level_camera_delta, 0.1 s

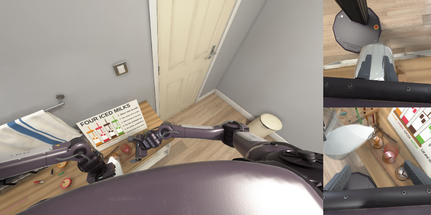R -168 668 161, -63 78 -6, -9 0 100, 110. L -267 687 6, 14 93 -33, -93 0 -38, 22. Base. Camera 883, 0 82 58, 100 0 0

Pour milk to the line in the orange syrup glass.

R500500500 L500498501499500500478 B500500500
